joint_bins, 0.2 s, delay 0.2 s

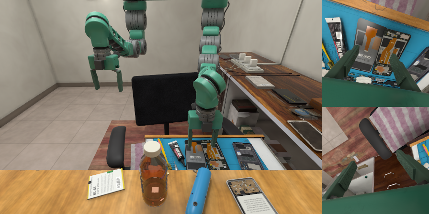R joints -6 6 76 35 108 162 114, 531 -180 961, 0 0 -100, 0 100 0, 104. L joints 0 36 18 47 136 125 149, 625 239 801, 0 0 -100, -23 97 0, 78. Torso joints 225. Base. Camera 1131 215 1243, -84 -22 -49, -25 97 -2

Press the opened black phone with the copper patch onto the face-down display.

128 127 128 128 128 128 128 255 130 123 132 133 125 133 126 191 128 128 128 128
